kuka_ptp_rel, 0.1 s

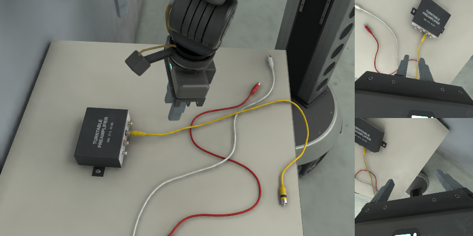R joints 109 10 -105 75 -84 21 154, 590 -117 197, 0 0 -100, 0 -100 0, 110. L joints 108 20 -115 82 -62 14 125, 642 163 151, 18 -14 -97, -50 -87 3, 27. Torso joints 686. Camera 879 482 695, -34 -45 -83, -77 64 -3

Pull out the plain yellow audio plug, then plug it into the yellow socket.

R: PTP_REL {A1 0.08, A2 -0.02, A3 0.02, A4 -0.03, A5 -0.06, A6 0.07, A7 -0.02}
L: PTP_REL {A1 -1.39, A2 -2.10, A3 -1.06, A4 -2.84, A5 2.79, A6 0.09, A7 -3.24}
